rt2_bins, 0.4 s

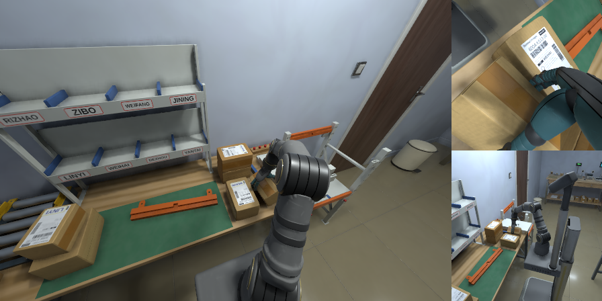R 405 -206 120, 5 -38 -92, 3 93 -38, 81, tips 13 -16 100, 18 95 101, 3 95 102. Base. Camera 21 130 711, 73 -25 -63, -33 -94 0

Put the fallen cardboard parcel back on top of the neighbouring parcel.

0 128 128 128 128 128 128 0 128 128 128 128 128 128 128 128 128 128 128 128
